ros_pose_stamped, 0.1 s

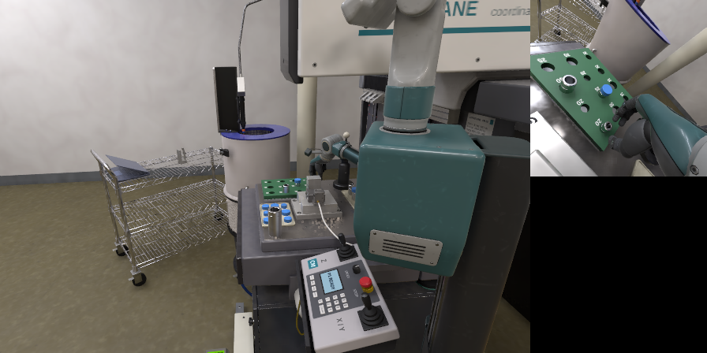R 379 -723 82, -2 -1 -100, 67 -74 -1, 25, tips 15 27 124, 24 67 125, 6 67 125, -10 41 59, -22 40 53. Base. Camera 61 570 610, 38 -85 -36, -92 -40 -3
pose: {position: {x: 0.3785, y: -0.7231, z: 0.0820}, orientation: {x: 0.934, y: 0.358, z: -0.011, w: 0.002}}
gripper: {position: 0.0250}
thumb: {thumb_x: 0.0146, thumb_y: 0.0268, thumb_z: 0.1242}
index: {index_x: 0.0236, index_y: 0.0671, index_z: 0.1249}
middle: {middle_x: 0.0061, middle_y: 0.0666, middle_z: 0.1248}
ring: {ring_x: -0.0098, ring_y: 0.0409, ring_z: 0.0589}
little: {little_x: -0.0222, little_y: 0.0404, little_z: 0.0531}
base: {forward: 0.0000, left: 0.0000, turn_left: 0.000}

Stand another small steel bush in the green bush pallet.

pose: {position: {x: 0.3319, y: -0.7225, z: 0.0918}, orientation: {x: 0.950, y: 0.312, z: -0.009, w: -0.002}}
gripper: {position: 0.0258}
thumb: {thumb_x: 0.0152, thumb_y: 0.0261, thumb_z: 0.1242}
index: {index_x: 0.0236, index_y: 0.0669, index_z: 0.1250}
middle: {middle_x: 0.0061, middle_y: 0.0668, middle_z: 0.1248}
ring: {ring_x: -0.0099, ring_y: 0.0407, ring_z: 0.0622}
little: {little_x: -0.0212, little_y: 0.0396, little_z: 0.0575}
